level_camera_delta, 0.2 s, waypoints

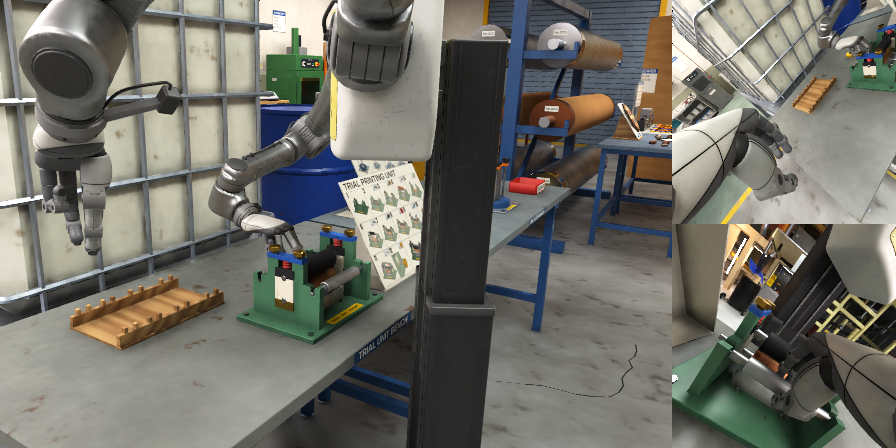R -102 447 1269, 34 91 -23, 77 -41 -50, 18, tips 16 33 134, 26 67 135, 7 67 135, -11 46 60. L -285 192 636, 0 100 0, 56 0 -83, 32, tips 15 -27 134, 25 -74 136, 7 -75 135, -11 -44 71. Base. Camera 539, 1 26 97, 100 -2 0

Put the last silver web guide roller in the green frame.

R500500499500500500486t499503499i500498500m500499500r500499500 L500500500500500500501t500500500i500500500m500500500r500500500 B500500500
